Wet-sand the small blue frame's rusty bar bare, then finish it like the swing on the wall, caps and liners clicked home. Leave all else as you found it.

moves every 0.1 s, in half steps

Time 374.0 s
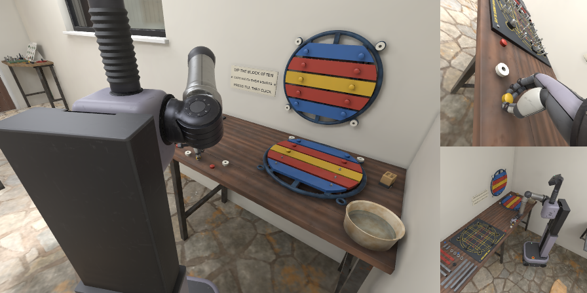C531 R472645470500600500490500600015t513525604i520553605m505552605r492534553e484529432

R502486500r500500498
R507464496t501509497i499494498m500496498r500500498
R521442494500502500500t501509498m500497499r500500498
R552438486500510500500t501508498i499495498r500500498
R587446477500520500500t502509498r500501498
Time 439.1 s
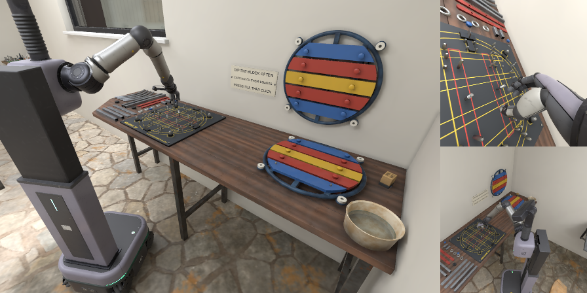C531 R425616580500600500518500598030t513518605i520560606m505561605r491534556e415516506

B536559500
B534557500
B533554500
B531551500
B530548500
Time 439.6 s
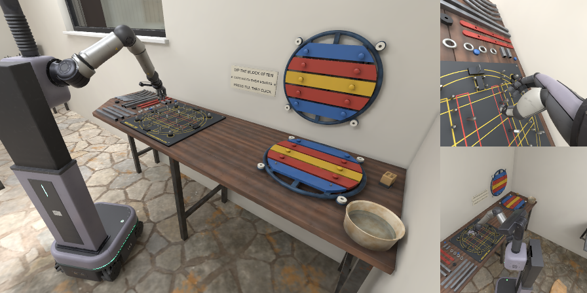C531 R399616602500600500518500598030t513518605i520560606m505561605r491534556e390516529

B527546500
B526542500
B523538500
B521534500
B518531500
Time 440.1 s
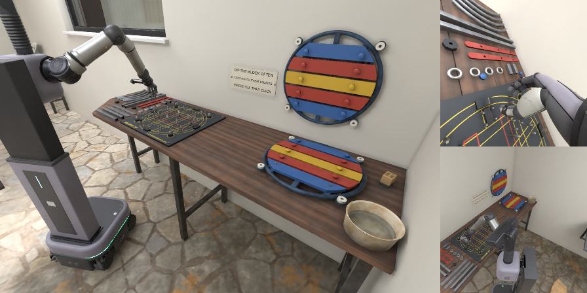C531 R381616618500600500518500598030t513518605i520560606m505561605r491534556e371517545

B516527500
B514523500
B511518500
B508513500
B506509500
